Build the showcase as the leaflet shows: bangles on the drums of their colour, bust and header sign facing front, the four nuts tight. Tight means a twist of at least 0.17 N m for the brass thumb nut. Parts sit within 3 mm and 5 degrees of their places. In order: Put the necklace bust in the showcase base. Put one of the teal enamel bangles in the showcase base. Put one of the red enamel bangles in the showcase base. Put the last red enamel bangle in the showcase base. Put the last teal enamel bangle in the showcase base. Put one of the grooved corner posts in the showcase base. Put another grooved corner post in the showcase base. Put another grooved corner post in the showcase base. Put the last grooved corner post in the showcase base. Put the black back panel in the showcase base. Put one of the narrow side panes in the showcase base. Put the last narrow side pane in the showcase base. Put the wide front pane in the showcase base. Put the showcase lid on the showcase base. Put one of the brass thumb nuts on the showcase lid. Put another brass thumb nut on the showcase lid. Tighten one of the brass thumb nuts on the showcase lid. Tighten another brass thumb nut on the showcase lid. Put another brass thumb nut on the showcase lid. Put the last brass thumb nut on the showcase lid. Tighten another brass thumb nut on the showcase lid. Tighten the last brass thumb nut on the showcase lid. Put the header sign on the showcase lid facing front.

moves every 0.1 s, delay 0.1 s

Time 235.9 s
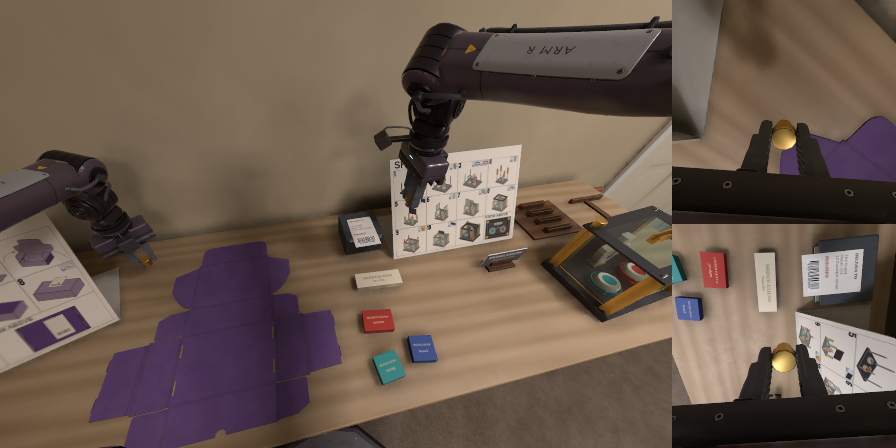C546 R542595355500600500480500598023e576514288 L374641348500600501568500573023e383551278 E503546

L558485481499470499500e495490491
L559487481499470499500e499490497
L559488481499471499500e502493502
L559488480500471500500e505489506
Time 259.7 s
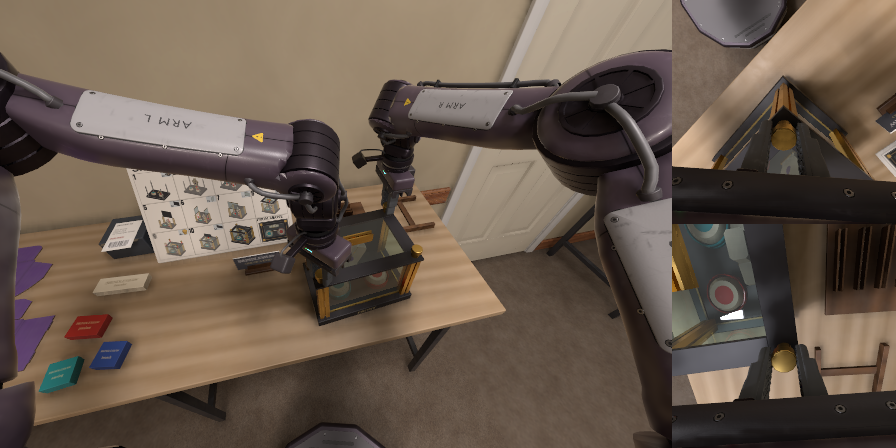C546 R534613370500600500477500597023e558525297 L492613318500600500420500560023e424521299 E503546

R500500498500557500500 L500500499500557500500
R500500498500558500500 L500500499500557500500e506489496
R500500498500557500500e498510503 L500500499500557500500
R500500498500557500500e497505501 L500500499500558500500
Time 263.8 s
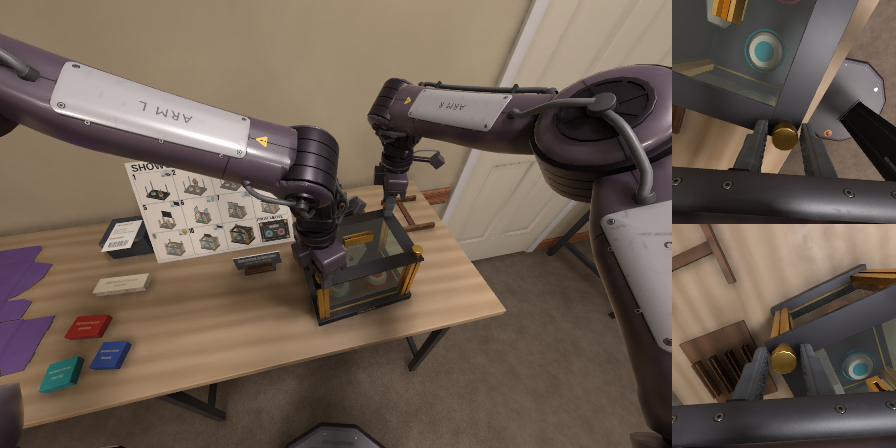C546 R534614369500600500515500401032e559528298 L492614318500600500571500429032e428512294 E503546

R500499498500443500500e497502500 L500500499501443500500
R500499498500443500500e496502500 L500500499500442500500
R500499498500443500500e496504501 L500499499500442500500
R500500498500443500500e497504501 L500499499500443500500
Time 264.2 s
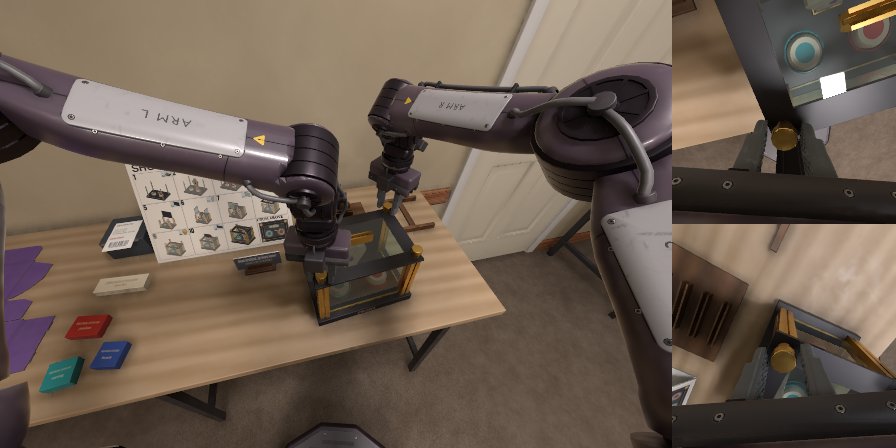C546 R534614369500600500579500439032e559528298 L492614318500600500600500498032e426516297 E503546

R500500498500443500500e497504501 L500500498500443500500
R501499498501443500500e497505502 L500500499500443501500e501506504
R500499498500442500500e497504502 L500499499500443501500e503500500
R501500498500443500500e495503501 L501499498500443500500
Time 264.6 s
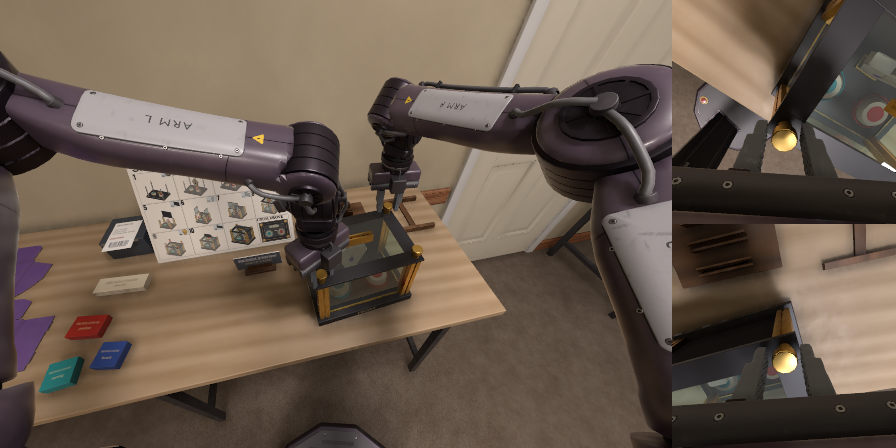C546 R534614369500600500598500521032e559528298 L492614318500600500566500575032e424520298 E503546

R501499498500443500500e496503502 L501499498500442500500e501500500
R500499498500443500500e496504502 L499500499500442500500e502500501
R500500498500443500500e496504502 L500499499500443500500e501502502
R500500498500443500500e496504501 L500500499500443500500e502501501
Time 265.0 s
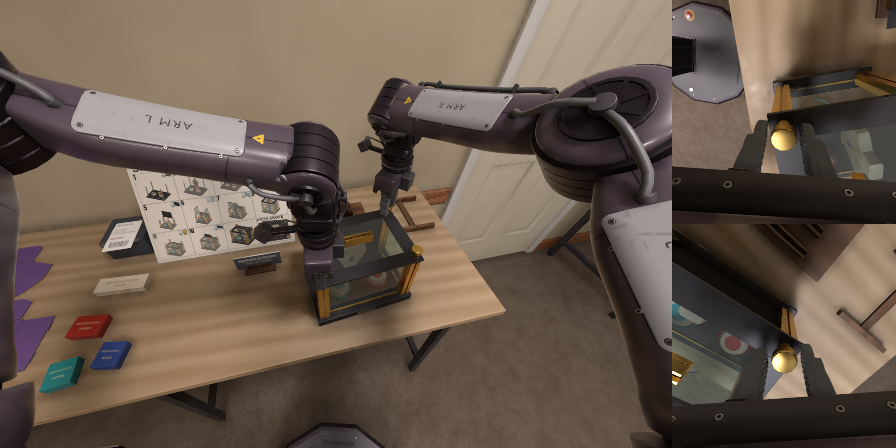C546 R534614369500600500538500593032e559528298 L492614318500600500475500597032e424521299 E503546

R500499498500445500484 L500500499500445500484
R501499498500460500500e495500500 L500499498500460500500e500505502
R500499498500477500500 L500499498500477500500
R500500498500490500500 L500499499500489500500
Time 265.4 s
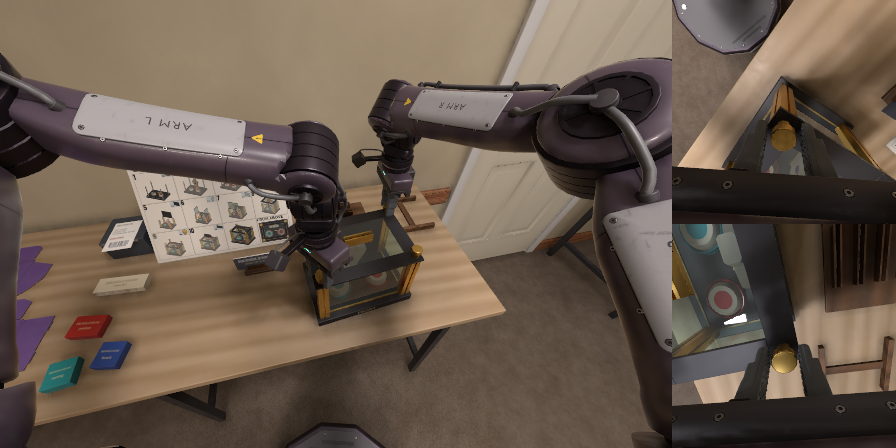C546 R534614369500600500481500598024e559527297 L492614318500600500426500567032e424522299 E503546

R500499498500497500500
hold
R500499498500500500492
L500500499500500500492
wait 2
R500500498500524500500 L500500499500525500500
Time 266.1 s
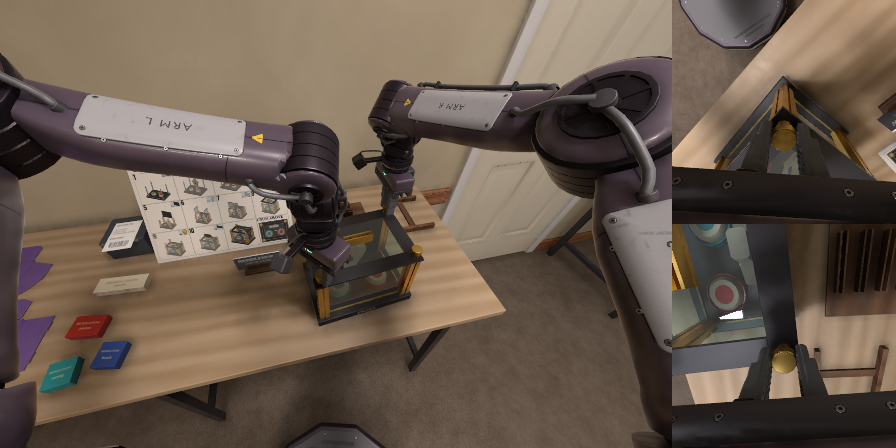C546 R534614369500600500475500597023e558527297 L492614318500600500422500562023e424522299 E503546

R500500498500549500500 L500500499500549500500e505491497
R500500498500557500500 L500500499500556500500
R500500498500557501500 L500500499500557500500
R500500498500558501500e499511503 L500500499500558500500e506489495
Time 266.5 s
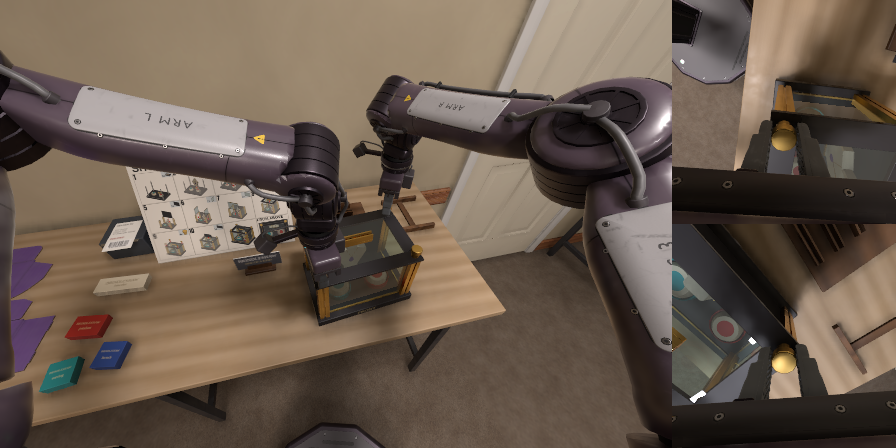C546 R534614370500600500542500591023e559530299 L492614318500600500478500598023e425519298 E503546

R500500498500557500500e495506502 L500500499500557500500
R500500498500557500500e495503501 L500500499500557500500
R500500498500558500500e495502501 L500500499500558500500
R500500498500558500500e496503501 L500500499500558500500
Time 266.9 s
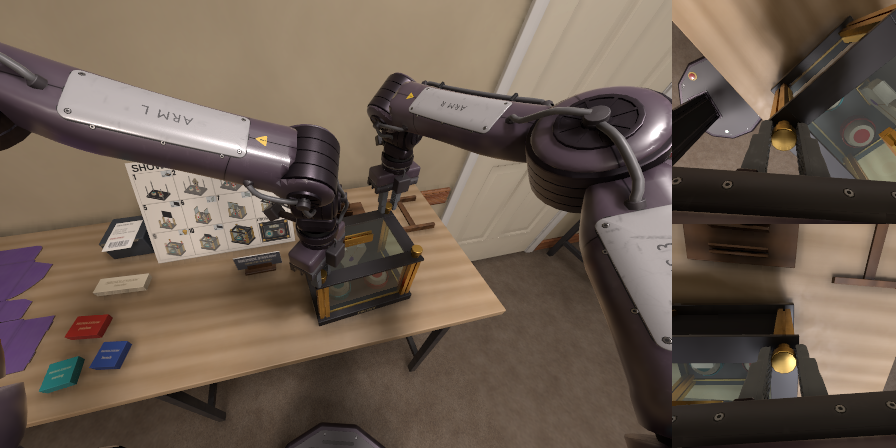C546 R534614370500600500596500526023e560532299 L492614318500600500561500579023e427513295 E503546

R500500498500557500500e496504501 L500500498500558500500
R500500498500557500500e496504501 L500500498500557500500
R500500498500558500500e496503501 L500500498500557500500
R500500498500558500500e496503501 L500500498500558500500
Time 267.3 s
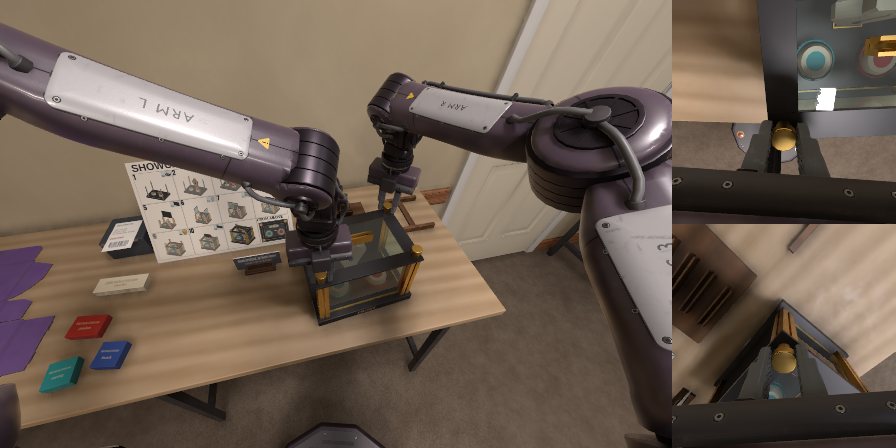C546 R534614370500600500582500443023e560532299 L492614318499600500600500505023e430508292 E503546

R500500498500557500500e495503501 L500500498500558500500
R500500498500557500500e495503501 L499500498499557500500
R500500498500557500500e496503501 L499500498499557500500e504497498
R500500498500558500500e496504501 L499500498500557500500e500502502
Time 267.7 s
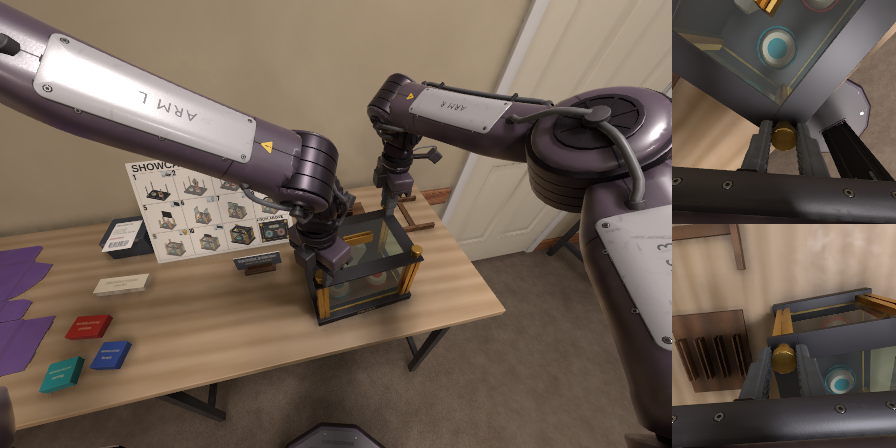C546 R533614370500600500510500400023e560532299 L492614318500600500568501426023e434503288 E503546

R500500498500558500500e496504501 L499500498500557500500e501502502
R500500498500557500500e496504501 L499500499499557500500e500503502
R500500498500557500500e495504501 L499500499499557500500e502501501
R500500498500558500500e495503501 L499500499500557500500e501502503
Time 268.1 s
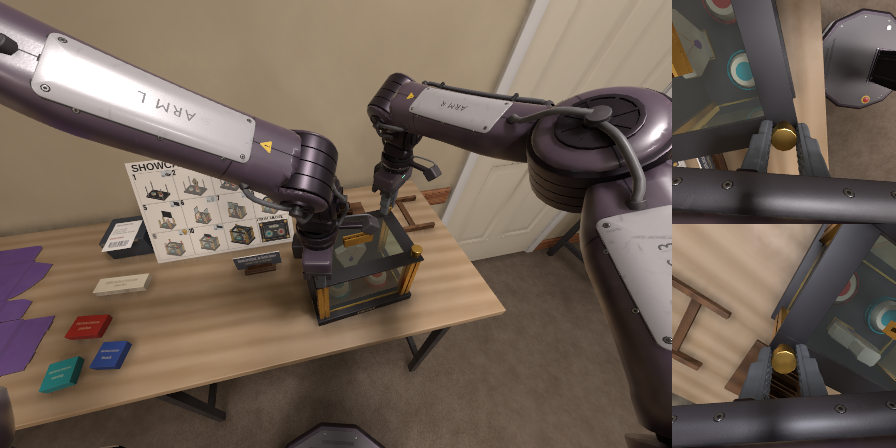C546 R534614370500600500430500429023e560532299 L492614318500600500487500401023e434503288 E503546

R500500498500558500500e496503501 L499500499500557500500e501502503
R500500498500557500500e496503501 L499500499500558500500e501502502
R500500498500555500510 L499500499500555500510
R500500498500540500509 L499500499500540500509
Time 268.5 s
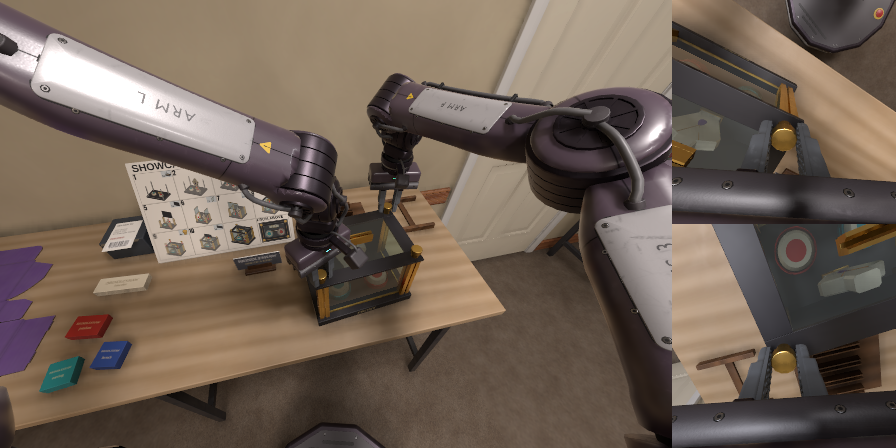C546 R534614370500600500400500507023e560532299 L492614318500600500416500446023e434503288 E503546

R500500498500523500500e496504501 L499500499500523500500
R500500498500511500500 L499500499500510500500
L499500500500503500500
hold
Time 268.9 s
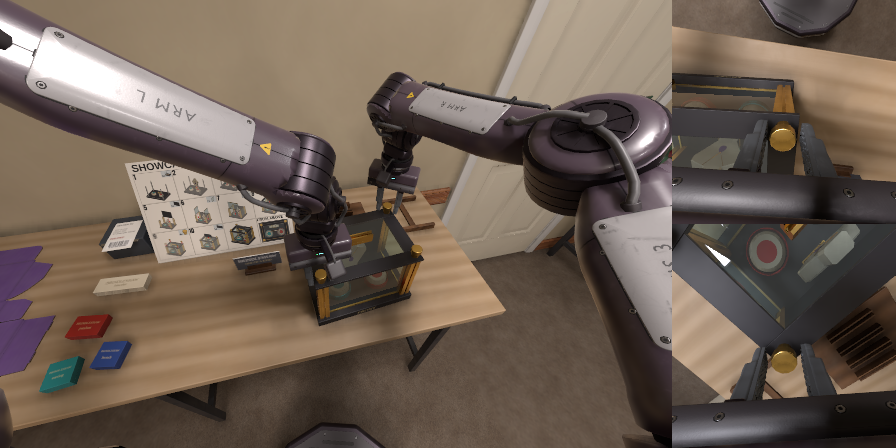C546 R534614370500600500408500538033e560534300 L492614318500600500403500474032e435501287 E503546

hold
L501499498
hold
hold
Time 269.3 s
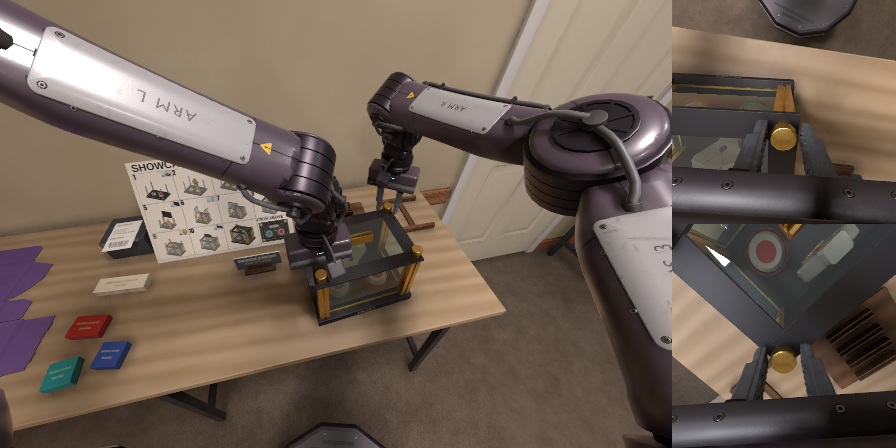C546 R534614369500600500408500538032e560534299 L492614318500600500403500474032e435501286 E503546

hold
R500500498500476500500 L500499499500477500500
R500499498500452500500 L500499499500453500500
R500499498500444500500 L499500499500445500500
R500499498500444500500 L499500499500445501500
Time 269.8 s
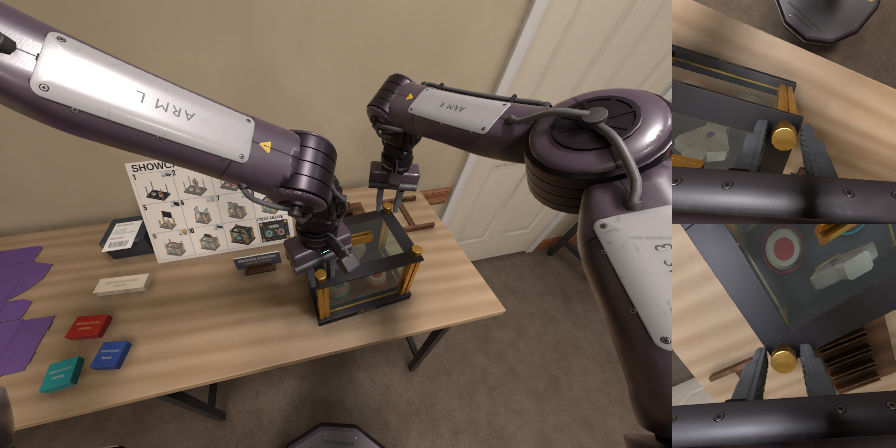C546 R533614369500600500400500503032e559532299 L492614318500600500418500443032e433503288 E503546

R500500497500444500500 L500499499500444501500
R501499498500443500500e496497499 L500499498500444500500e494512508
R501499498500444500500e496501500 L500500498501444500500
R500499498500444500500e497504501 L500500499501444500500
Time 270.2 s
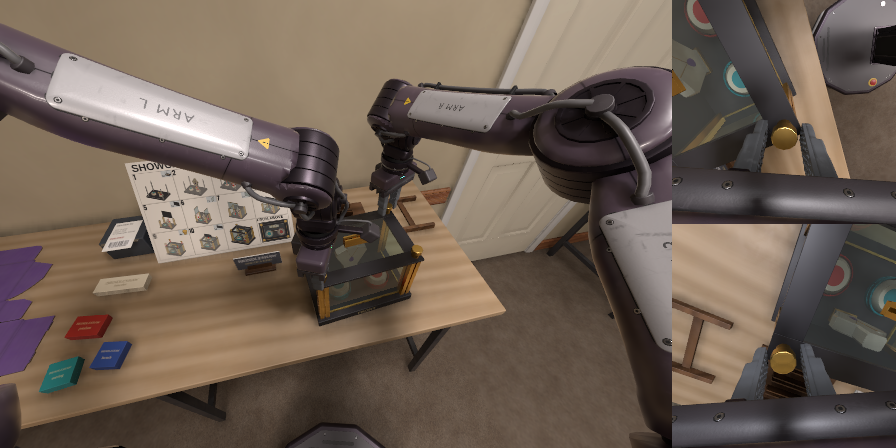C546 R534614369500600500432500427032e559528298 L492614318500600500488500401032e430509292 E503546

R500500498500443500500e497504501 L500500499500445500500
R500500498500444500500e497503501 L500499499500445500500
R500499498500444500500e497504501 L500499499500444500500
R500499498500443500500e496504501 L500499499500444500500
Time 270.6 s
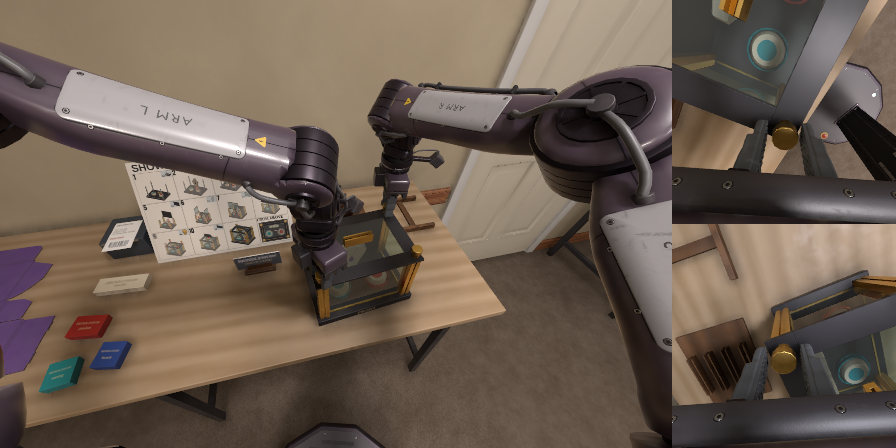C546 R534614369500600500511500401032e559528298 L492614318500600500567500425032e427514295 E503546

R501500498500443500500e496503501 L500500499500444500500
R501499498500444500500e497503501 L500500498500444501500
R500499498500444500500e497502500 L500500498500445501500
R500500498500444500500e496504501 L501499499501445500500
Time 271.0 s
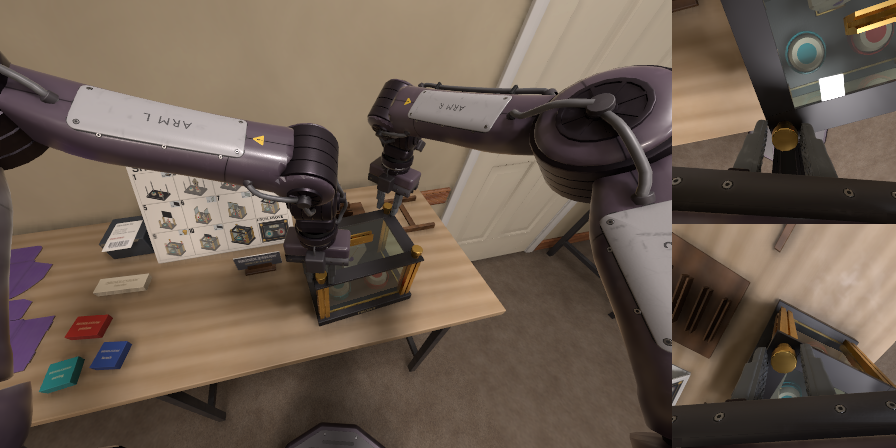C546 R534614369500600500583500444032e559528298 L492614318500600500600500502032e425519298 E503546

R500499498500443500500e496505502 L500499499501444500500e501502501
R500499498500443500500e497504501 L500500498500444500500
R501499498500443500500e497503501 L500499498500444500500e503498500
R501500498500444500500e496503501 L500500499500445500500e503498500
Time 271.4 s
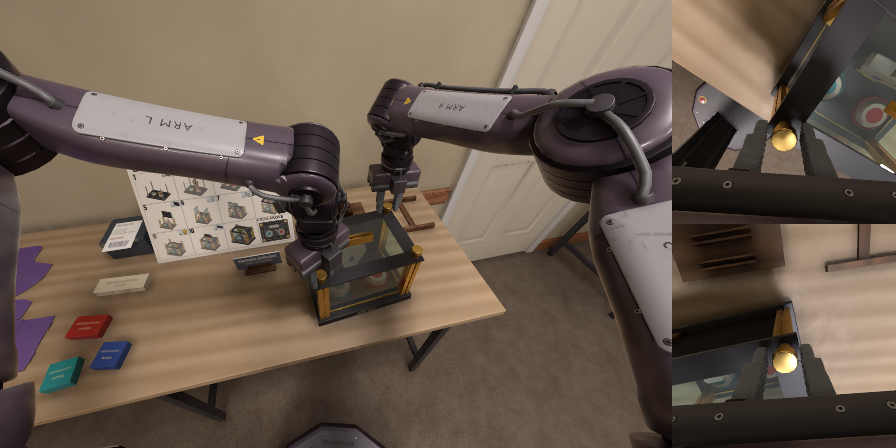C546 R534614369500600500597500526032e559528298 L492614318500600500565500576032e424521299 E503546

R500500498500444500500e496503501 L500499499500445500500e501503501
R500499498500443500500e496504501 L500500499500444500500e502501500
R500499498500443500500e496505502 L500499499500444500500
R500499498500446500484 L500499498500447500484e501503502
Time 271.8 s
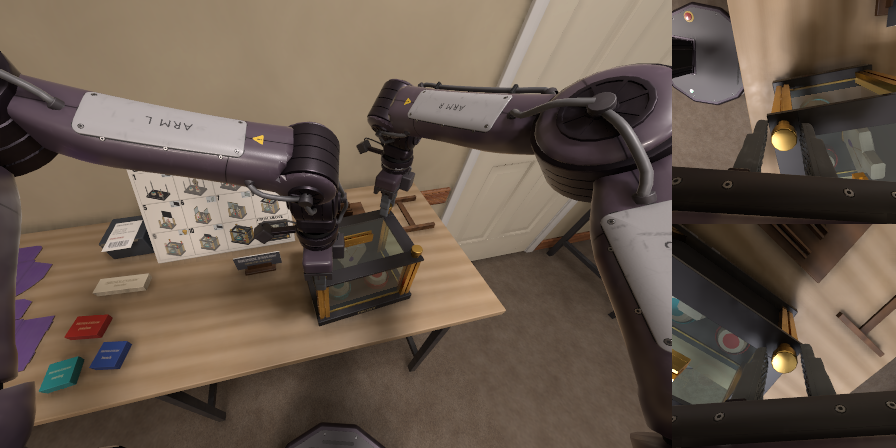C546 R534614369500600500543500590032e559528298 L492614318500600500487500599032e424520298 E503546

R500500498500461500500e497501500 L500500499500461500500
R500499498500477500500 L500500499500477500500
R501500498500490500500 L500499499500489500500
R501500498500497500500
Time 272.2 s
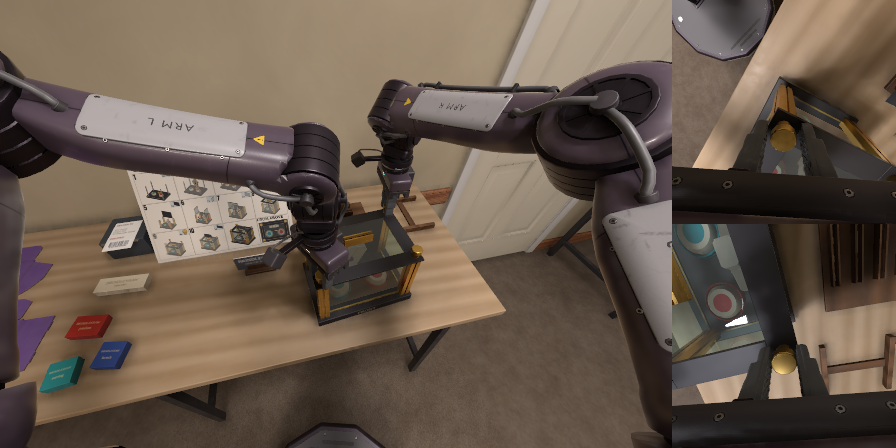C546 R533614369500600500485500599024e559527297 L492615318500600500433500575032e424522299 E503546

hold
R501500498500500500492
L500499499500500500492
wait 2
R501500498500525500500 L500499499500524500500e504492497
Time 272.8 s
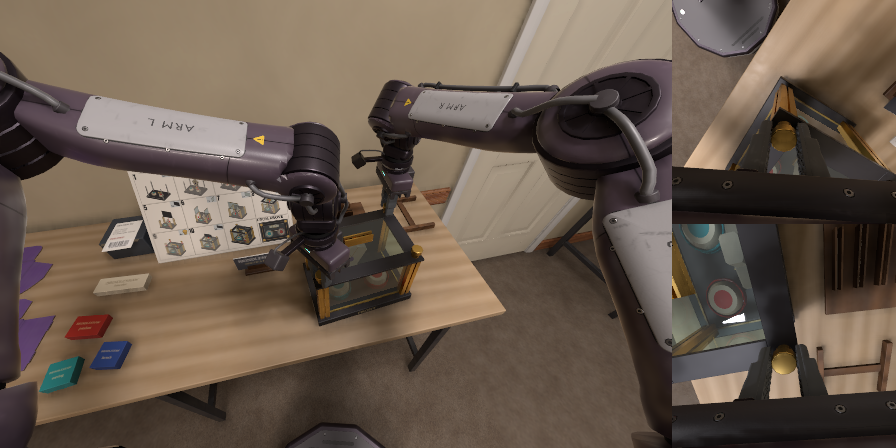C546 R533614369500600500482500598023e559527297 L492614318500600500431500572023e424522299 E503546

R501500498500549500500 L500499499500549500500
R501500498500558500500 L500499499500557500500
R501500498500558500500 L500499499500557500500e505489495
R501500497500558500500e497509503 L500499499500557500500
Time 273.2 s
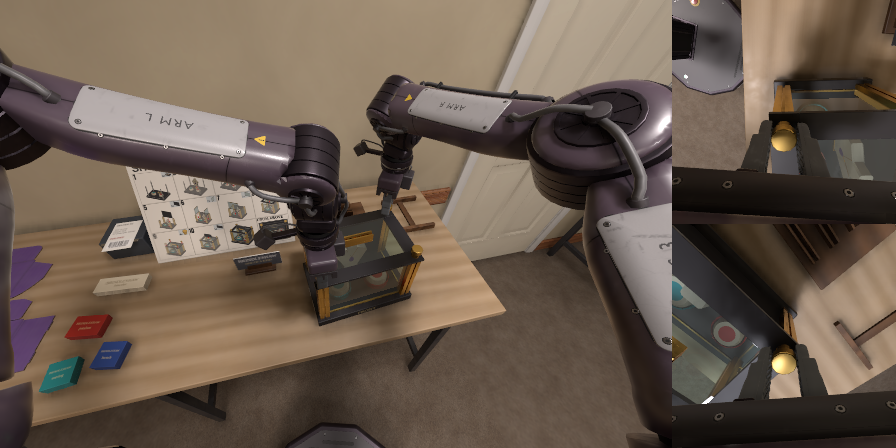C546 R533614370500600500549500587023e560531299 L492614318500600500492500600023e425518298 E503546

R501500497500558501500e497504502 L500499499500557500500
R501500497500558500500e496503501 L500499499500557500500
R501500497500558500500e495503501 L500499499500557500500
R500500496500558500500e496503501 L500499498500557500500
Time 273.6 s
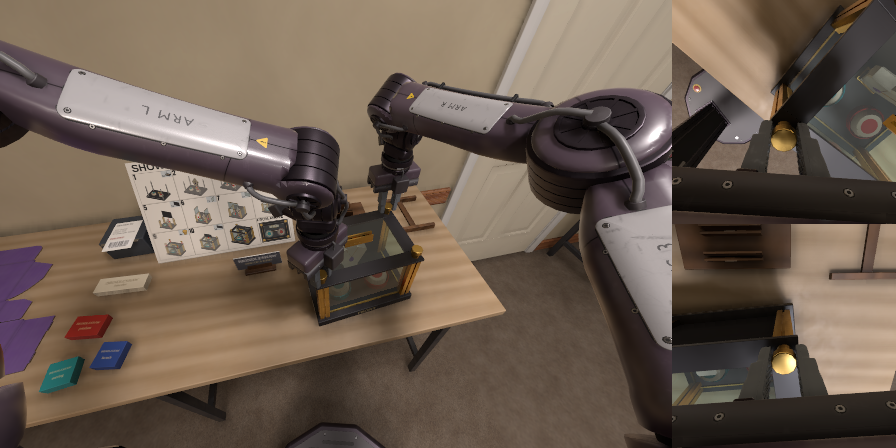C546 R534614370500600500598500517023e560533299 L492615318500600500571500570023e428513295 E503546

R500500496500558500500e496503501 L500499498500557500500
R500500496499558501500e495503501 L500499498500557500500
R500500497500558501500e494503502 L500498498500557500500
R499500497500558500500e495504501 L500498498500558500500
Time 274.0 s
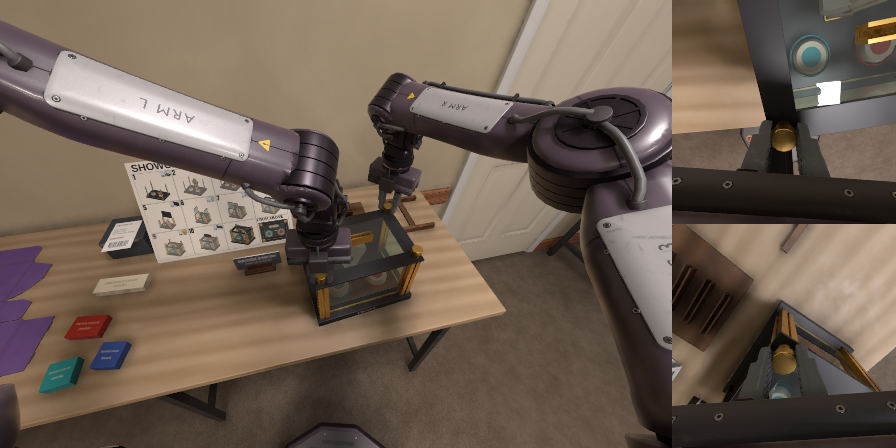C546 R534614369500600500576500435023e560532299 L492614318500600500600500492023e431507291 E503546

R499500497500558500500e495504501 L500498498500557500500
R499500497500558500500e495504501 L499498498500557500500e505495497
R499500497500558500500e495503501 L499498498500558500500
R499500498500558500500e495503501 L499498498500557500500e501501502
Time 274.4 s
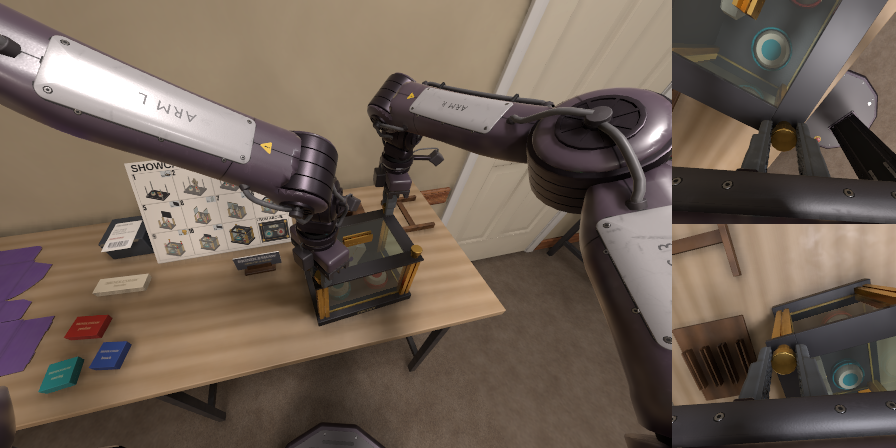C546 R534614369500600500498500400023e560533299 L492615318500600500558501418023e434503288 E503546

R499500498500558500500e494504501 L499498499500557500500e499504503
R499500498500558500500e495504501 L499498499499557500500e500503502
R499500498500558500500e495504501 L499498499499557500500
R499500499500558500500e496504502 L499498499500557500500e502500501
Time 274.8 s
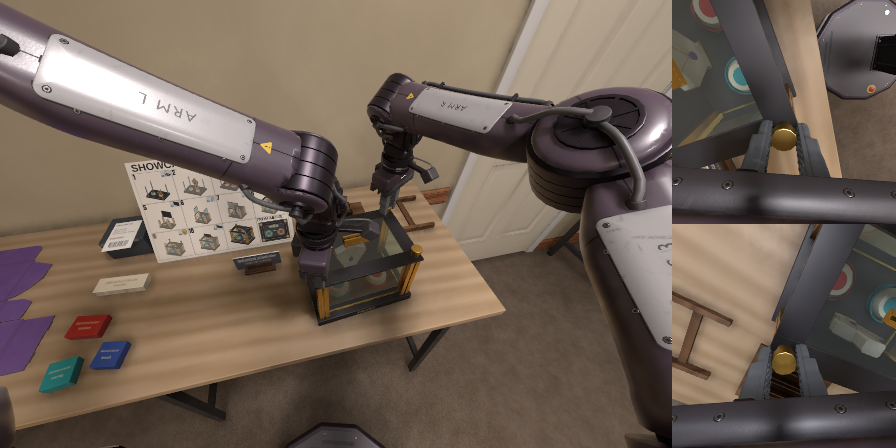C546 R534614369500600500422500438023e560532299 L492614318500600500475500403024e434503288 E503546

R500500498500557500500e496504502 L500499499500556500500e499503503
R500500498500548500500e496503501 L500499498500547500500e500503503
R500500498500537500500 L500499498500537500500
R500500498500528500500 L500499498500528500500
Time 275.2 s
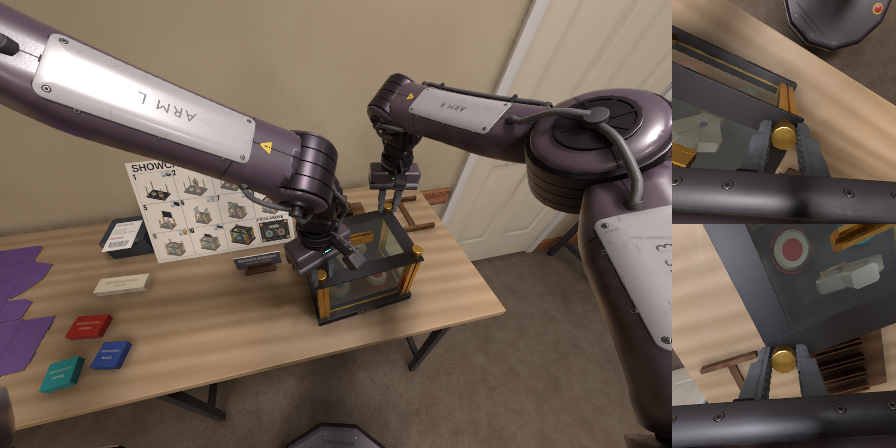C546 R534614369500600500400500509024e560533299 L492614318500600501416500446024e434503288 E503546

R500500497500519500500e496504501 L499499499500520500500
R500500497500511500500 L499500499500510500500
hold
R500500498500501500500 L499500499500501500500
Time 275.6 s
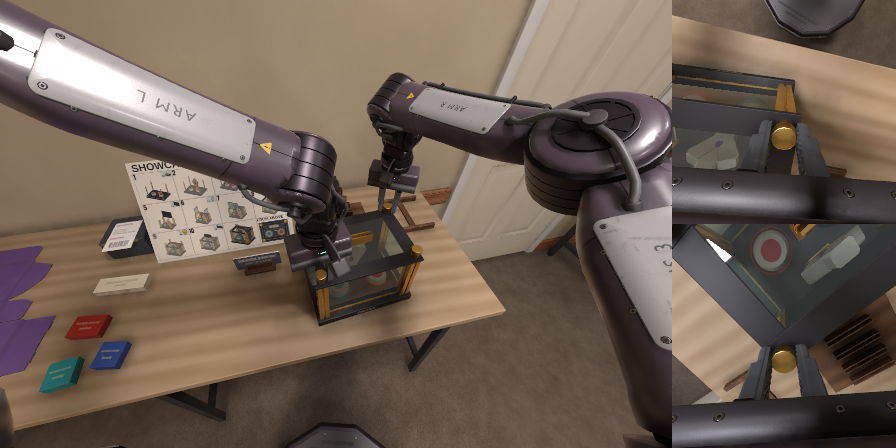C546 R534614370500600500405500532023e560533299 L492614318500600500406500467023e435501287 E503546

hold
L500500499500502500500
L500500499500508500500
L500500499500513500500
L500500498500512500500
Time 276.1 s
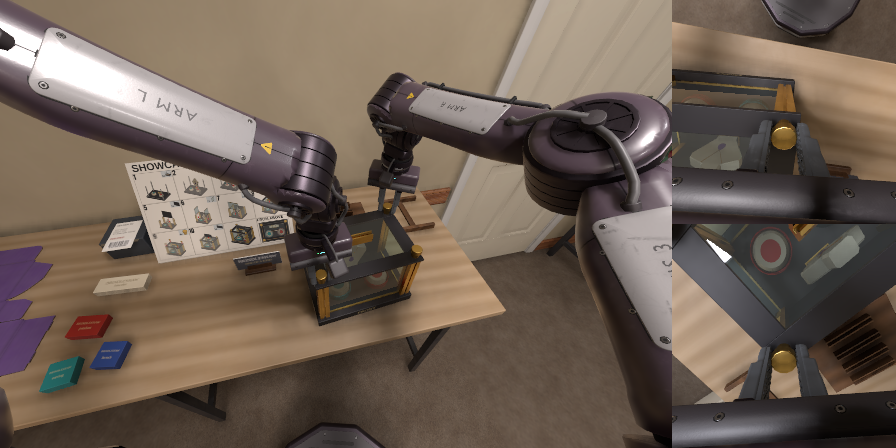C546 R534614370500600500405500532023e560533300 L492614318500600500404500474024e435501287 E503546

L500500498500509500500
L499500499500505500500
L499500499500502500500
hold
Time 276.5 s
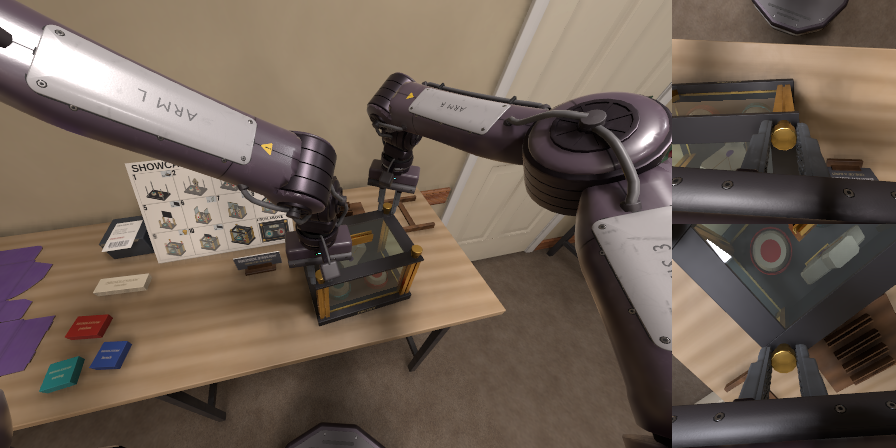C546 R534614370500600500405500532023e560533300 L492614318500600500401500484023e436501286 E503546

hold
R500500498500507500500
R500500498500513500500
R500500498500513500500
R500500497500509500500
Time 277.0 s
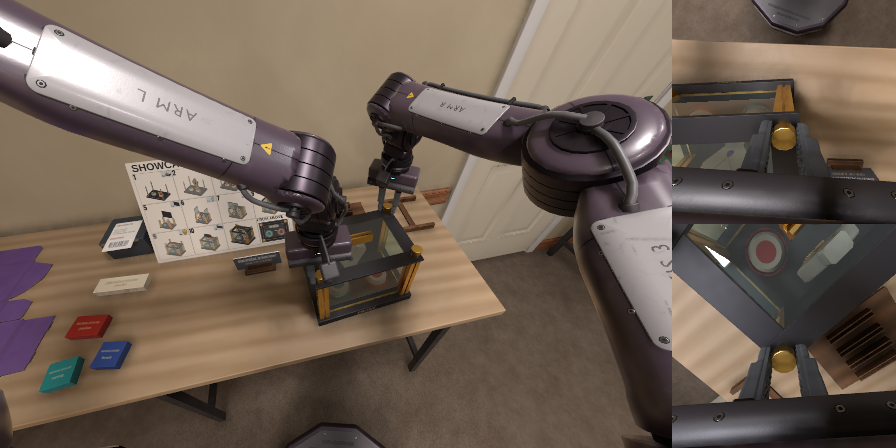C546 R534614370500600500409500541023e560534300 L492614318500600500401500484023e436501286 E503546

hold
R500500498500502500500
hold
hold
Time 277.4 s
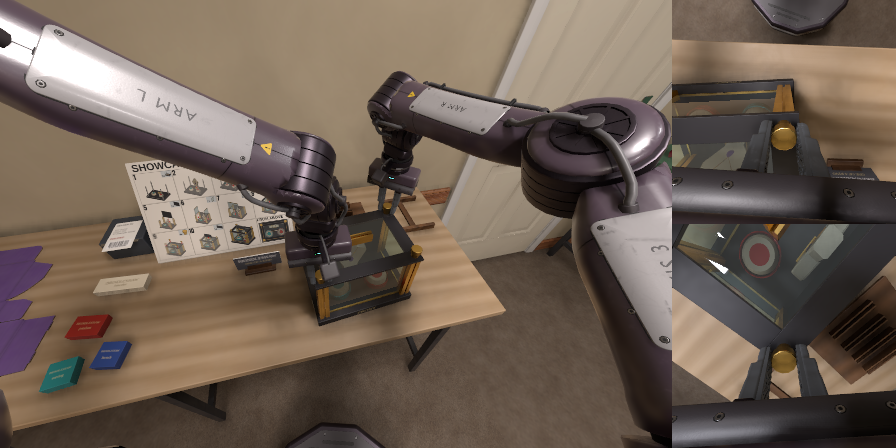C546 R534614370500600500412500548023e560535300 L492614318500600500401500484023e436501286 E503546

R500500498500501500510 L499500499500500500510
R500500498500501500509 L499500499500500500509
hold
hold
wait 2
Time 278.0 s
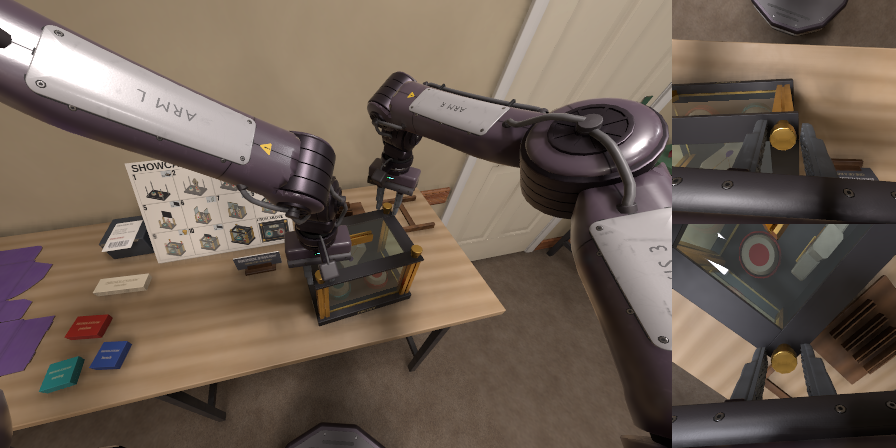C546 R534614370500600500412500548033e560535300 L492614318500600500401500484033e436501286 E503546

R500497497 L501497499
R501488497501498500500 L501489499500495500500
R503478497501496500500e495487497 L500480500500488500500
R511471496500493500500e496481494 L499470504500479500500
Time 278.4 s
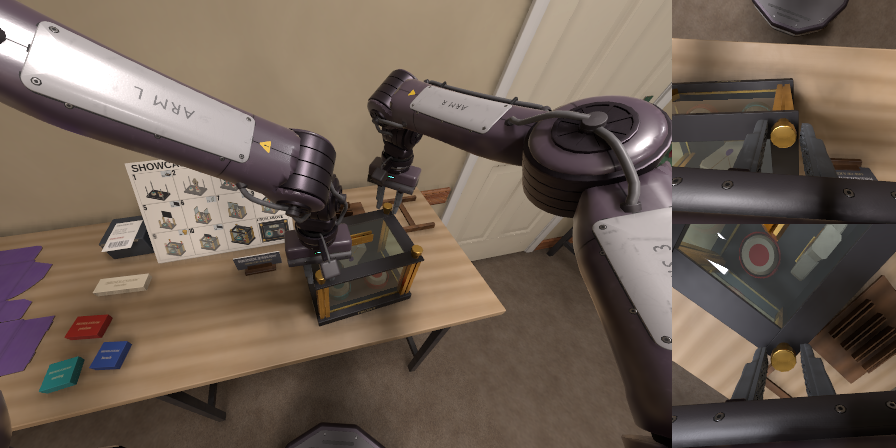C546 R534612369500600500412500547032e560533299 L492613318500600500402500481032e435500285 E503546

R518470496500490500540e501482493 L497463511500471501494
R521479496500490500540 L495466518500466501500
R521491497500492500540 L495473523500466500500
R516498498500495500540 L496483522500472500500
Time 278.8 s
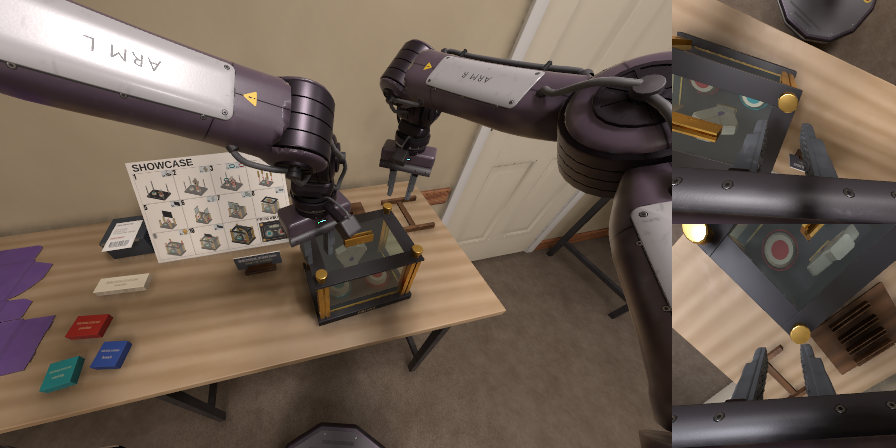C546 R540601369500600501407500536032e563525297 L491598323500600500417500444032e432497282 E503546

R512500498500496500540 L496490517500480500500
R516502497500494500540 L496495511501487500500
R525505495500492500540 L497496507501490500500
R537513494500488500539 L497496509500488500500
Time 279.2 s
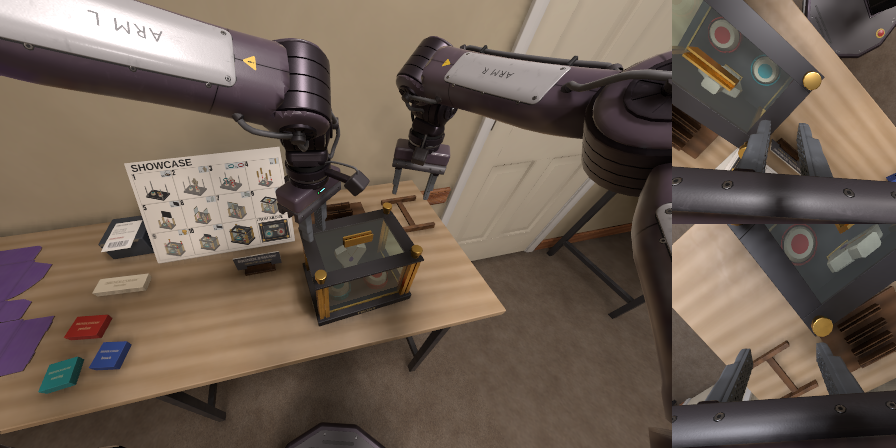C546 R547601368500600500404500527071e567524295 L489593331500600500440500420026e432498283 E503546

R547521495500485500500 L494495515500482500500
R550527495500483500500e523508497 L488494521500471501500
R548530495500483500500 L481494525500462500500e497512512
R545529495500485499500e520517499 L473494524501456500500e489516514
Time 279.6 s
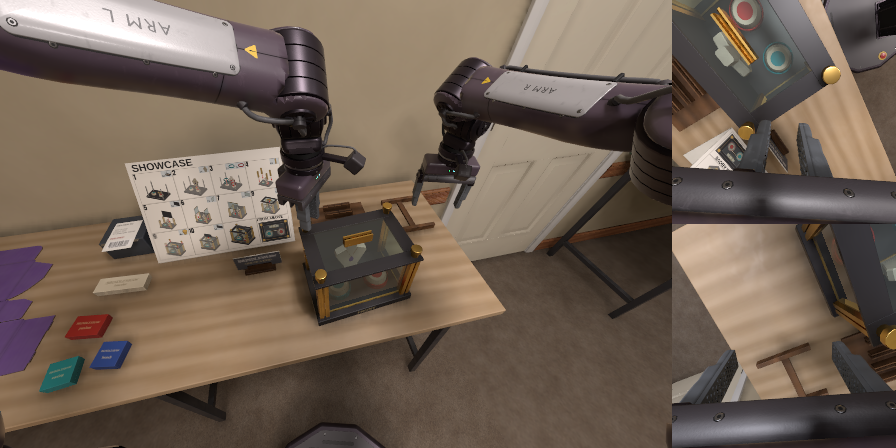C546 R566609367499600500400499506102e579526293 L486591338500600500467500406026e432500285 E503546

R539527496500487499500e516522501 L467495521500452500500
R529521496500489500500e511521502 L463496518500451500500
R521515496500492500500 L460497515500450500500e487508503
R513508497501496499500 L459498512501450501500
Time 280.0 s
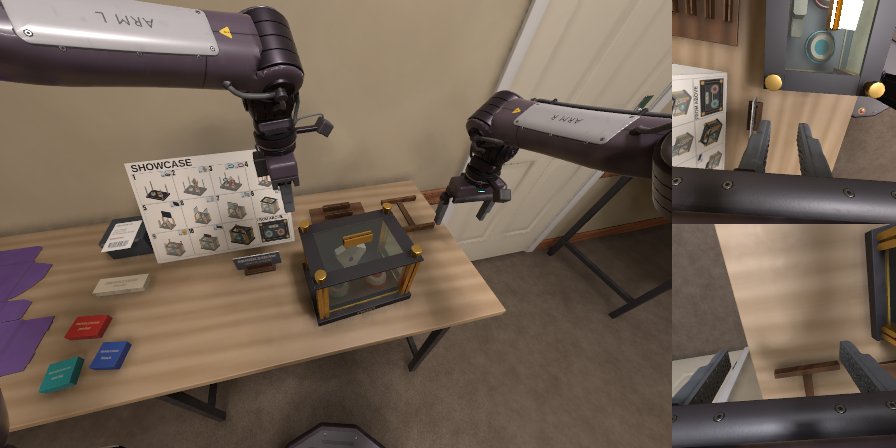C546 R583622366499600500401499485110e588533291 L473589348500600499537499407026e425506289 E503546

R506504497501498499500 L458500510501451501500
R502501498500499500500 L460503509500450500500
L463507508500450500500
L470514507500450500500e489513504
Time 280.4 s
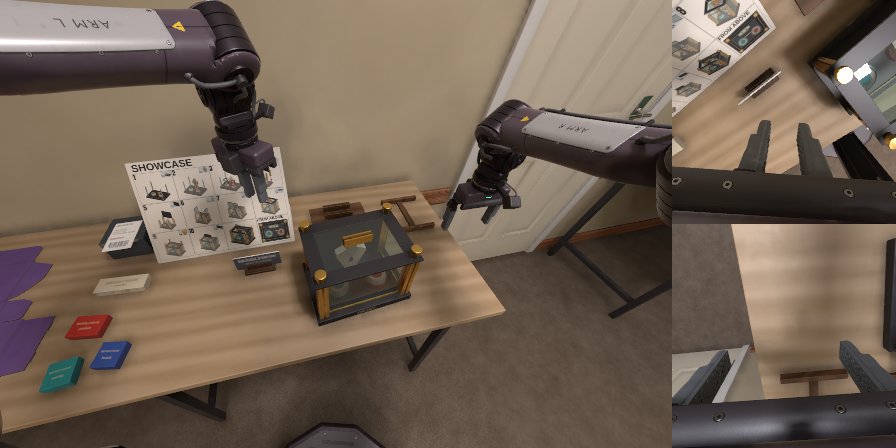C546 R587624365500600500402500481110e590534291 L455589354500600500591500459026e416510289 E503546

L476522505500450500500e491515506
L483529503500451501500e490521509
L489536501501451500500e490526511
L495543500501450500500e492529512
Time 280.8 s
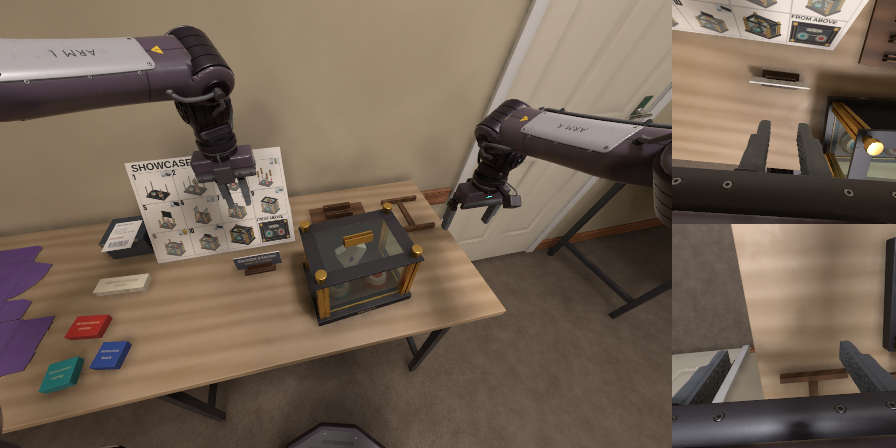C546 R587624365500600500402500481110e590534291 L444599357500600500595500533026e410517290 E503546

L498548499500450500500e495531513
L500549499500450500500e497532513
L500548499501451500500e499532512
L500543499501456500500e501528510
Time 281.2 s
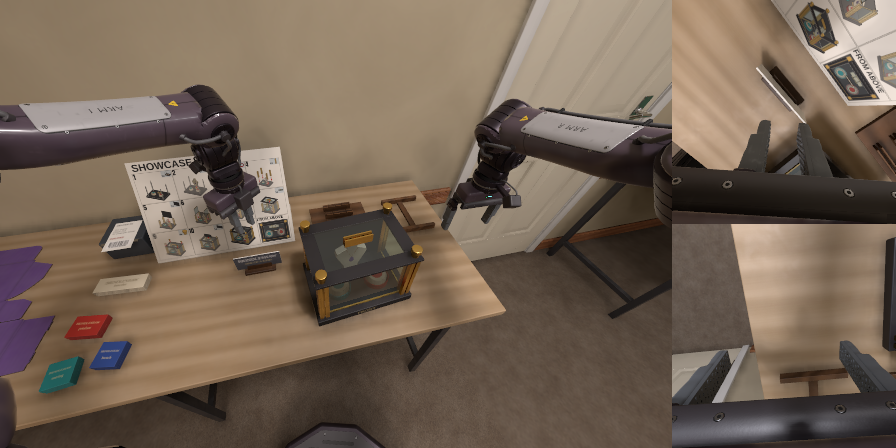C546 R587624365500600500402500481110e590534291 L443620357500600500546500589026e406530294 E503546

L500536498500463500500
L500526498500472500500
L500518498501480500500
L500510499501488500500
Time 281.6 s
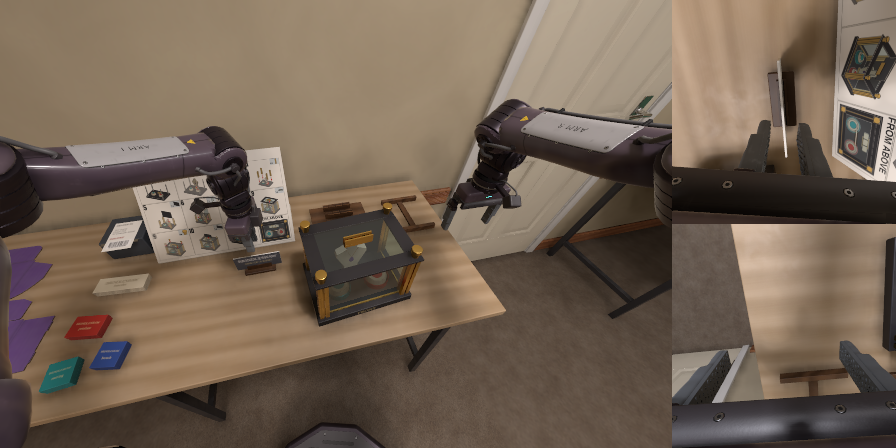C546 R587624365500600500402500481110e590534291 L443636357500600500491500600026e405541297 E503546

L500505499500494500500
L500502499
L500500498500499500500
hold
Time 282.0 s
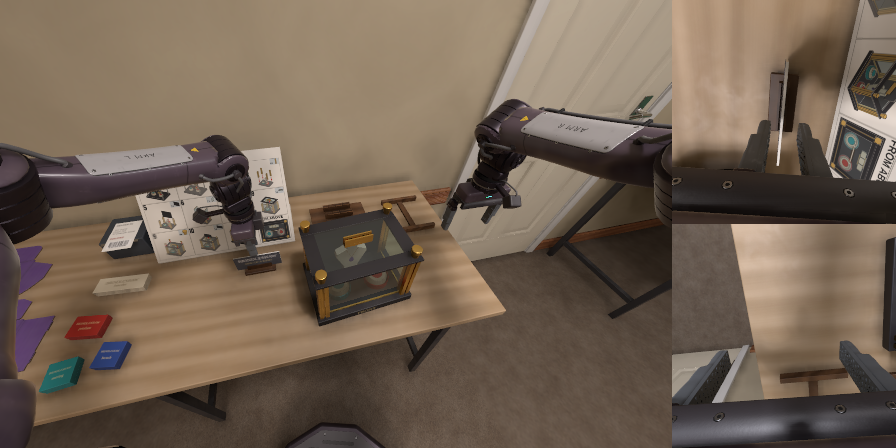C546 R587624365500600500402500481110e590534291 L443639357500600501479499598026e405543298 E503546

hold
L500499499
hold
L500505499
L500514498501501500500
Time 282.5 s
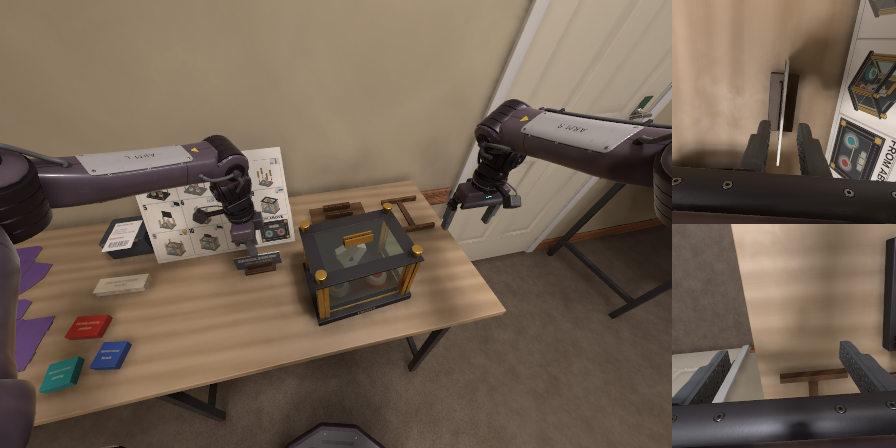C546 R587624365500600500402500481110e590534291 L443639357500600501478499598026e405543298 E503546

L500520498
L500521498501500500500
L500517499
L500511498
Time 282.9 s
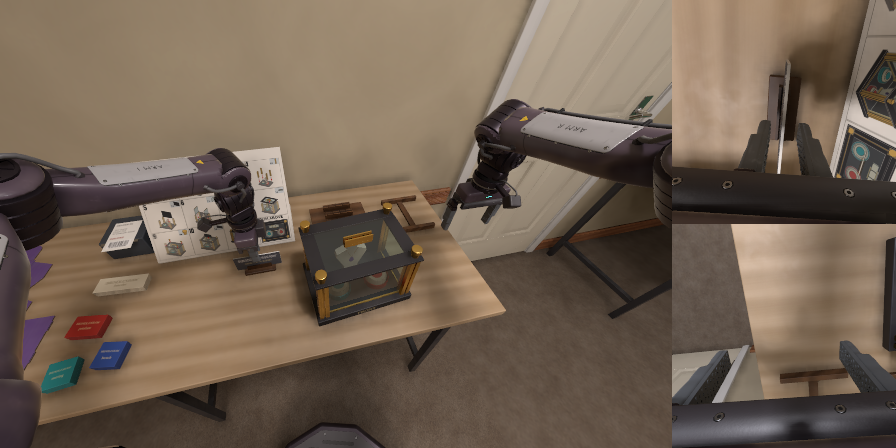C546 R587624365500600500402500481110e590534291 L443647357499600502479498598026e406547299 E503546

L500504498
L500501498
hold
L499499499500500500474
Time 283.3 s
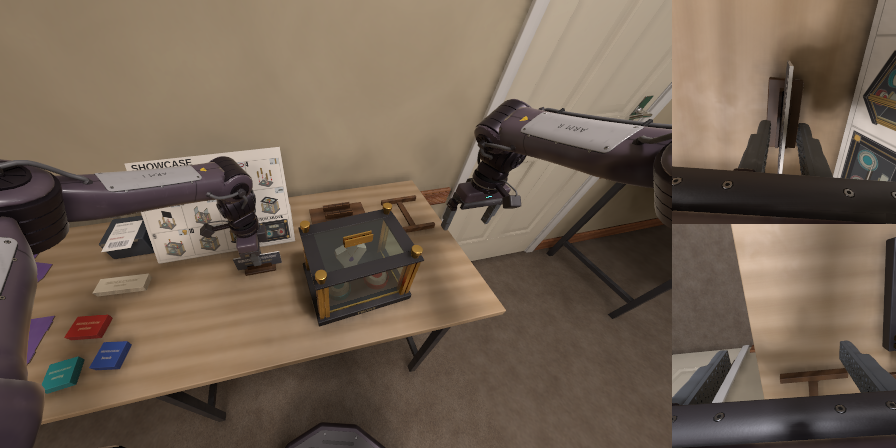C546 R587624365500600500402500481110e590534291 L443650357500600502479498598026e406549299 E503546

hold
L500500499
hold
hold
